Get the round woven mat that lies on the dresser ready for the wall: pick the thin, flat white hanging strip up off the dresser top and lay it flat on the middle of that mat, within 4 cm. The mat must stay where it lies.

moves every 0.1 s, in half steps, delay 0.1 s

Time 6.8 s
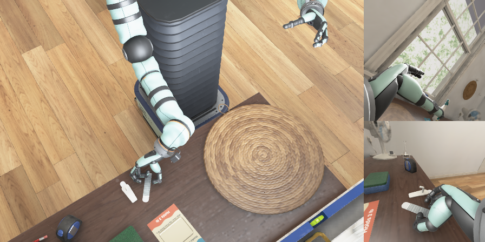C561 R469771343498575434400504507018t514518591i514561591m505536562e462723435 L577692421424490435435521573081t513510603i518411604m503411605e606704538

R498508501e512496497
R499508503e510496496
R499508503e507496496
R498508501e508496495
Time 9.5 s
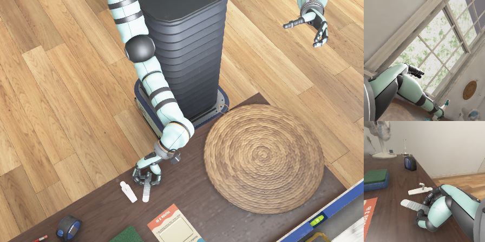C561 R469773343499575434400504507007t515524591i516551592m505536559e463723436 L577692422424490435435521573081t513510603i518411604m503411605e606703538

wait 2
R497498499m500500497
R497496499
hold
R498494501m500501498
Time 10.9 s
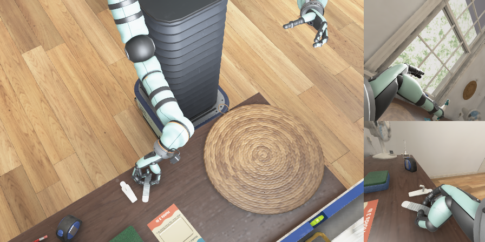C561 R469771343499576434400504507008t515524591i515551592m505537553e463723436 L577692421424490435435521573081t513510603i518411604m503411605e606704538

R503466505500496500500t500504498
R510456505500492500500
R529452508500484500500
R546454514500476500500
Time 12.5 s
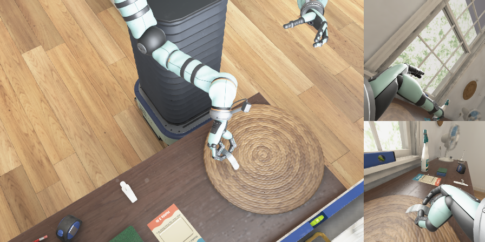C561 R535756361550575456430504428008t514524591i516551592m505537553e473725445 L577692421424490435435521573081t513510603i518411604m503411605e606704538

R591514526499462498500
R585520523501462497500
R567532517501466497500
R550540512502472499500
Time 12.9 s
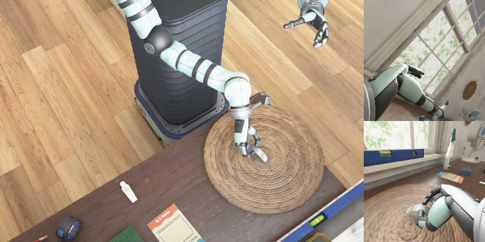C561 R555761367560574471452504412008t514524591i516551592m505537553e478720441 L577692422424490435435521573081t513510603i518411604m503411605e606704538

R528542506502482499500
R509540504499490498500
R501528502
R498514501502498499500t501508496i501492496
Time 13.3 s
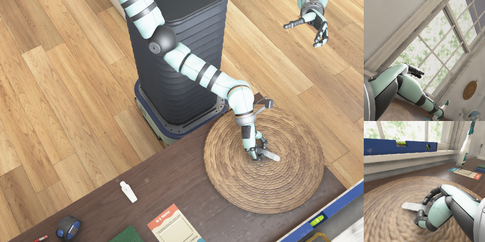C561 R560770368563574476460504408008t514524591i516551592m505537553e481717439 L577692421424490435435521573081t513510603i518411604m503411605e606704538

R496504500t501505497i500495497
Rt501504498i500496498
hold
Rt501505498i501495498
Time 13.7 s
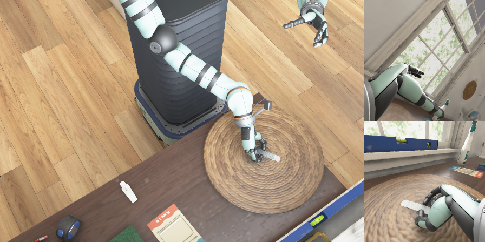C561 R559771368563574477461505408008t514524591i516551592m505537553e481716439 L577692422424490435435521573081t513510603i518411604m503411605e606704538

Rt501504498
R497496499t500501499i500498499
R497494499t500499500i500501500
R498492501t500498500
R497492502t500497500i500503500
R497492502t500495500i499507500m500499503
R497490502t499491501i498512500m500499506
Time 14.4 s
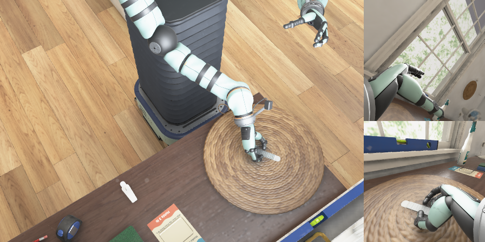C561 R559770368563574477461505408012t514521591i515554592m505537553e481717439 L577692421424490435435521573081t513510603i518411604m503411605e606704538

R497486502t498489501i498514500m500499507
R494480501t498491500
R490464506i499506499m500500504e480512503
R483448515e471522511
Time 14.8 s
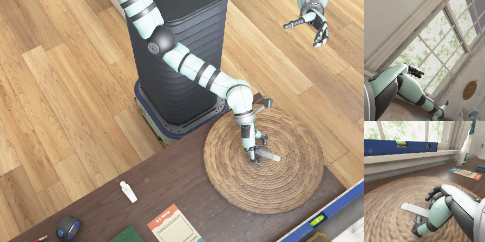C561 R559765368563574477461505408029t512510591i514568592m505536560e478719440 L577692421424490435435521573081t513510603i518411604m503411605e606704538

R467438530e455534518
R454434540m500501501e439534512
R449438546e432526500
R448448549m500500501e434518492
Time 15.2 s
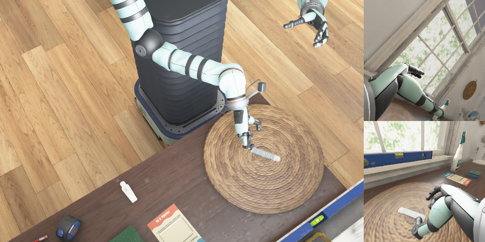C561 R550752376563574477461505408031t512510591i513569591m505537562e465726443 L577692422424490435435521573081t513510603i518411604m503411605e606703538

R457462541e444512490
R467472530e461506491
R482484516e481502495
R494494506e496498498
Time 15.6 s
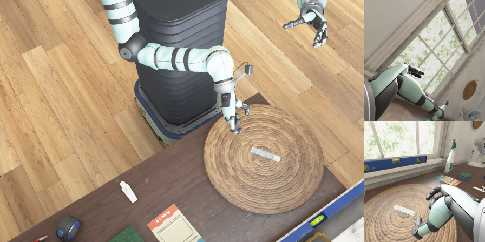C561 R543746383563574477461505408031t512510591i513569591m505536563e456728441 L577692421424490435435521573081t513510603i518411604m503411605e606704538

hold
hold
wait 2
R497494502
hold
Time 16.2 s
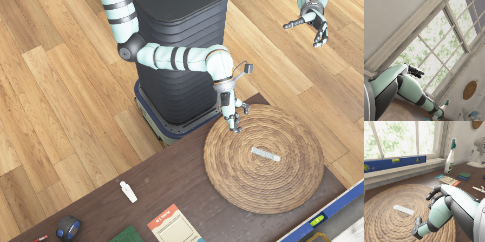C561 R543746383563574477461505408031t512510591i513569591m505536563e456728441 L577692421424490435435521573081t513510603i518411604m503411605e606703538

hold
hold
hold
hold
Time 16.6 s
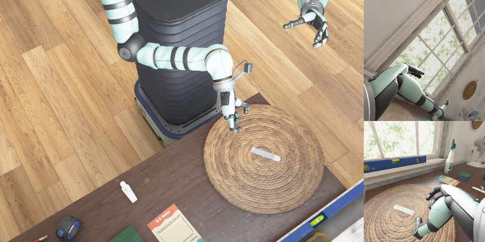C561 R543746383563574477461505408031t512510591i513569591m505536563e456728442 L577692421424490435435521573081t513510603i518411604m503411605e606703538

hold
hold
hold
hold
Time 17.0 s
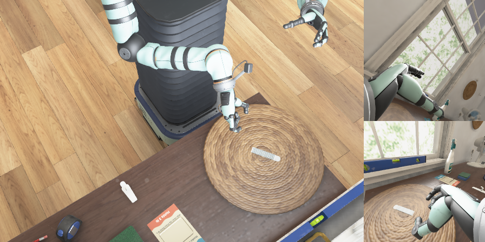C561 R543746383563574477461505408031t512510591i513569591m505536563e456728442 L577692421424490435435521573081t513510603i518411604m503411605e606703538

done
